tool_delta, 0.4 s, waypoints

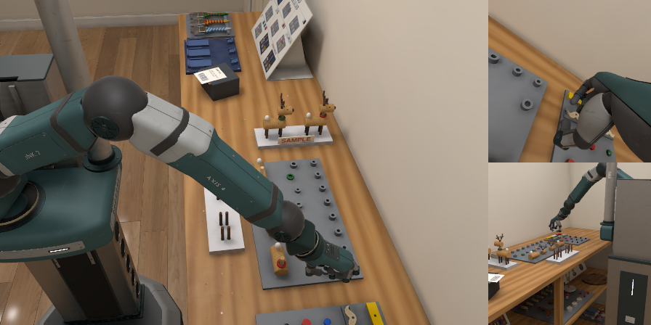R 205 804 447, 2 100 0, 99 -2 -14, 19, tips 17 23 106, 17 71 108, 6 43 74. Base. Camera 1707, 1 71 71, 100 -2 0

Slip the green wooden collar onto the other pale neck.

R501500500500500500501t500500500i500500500m500500500 B403500500
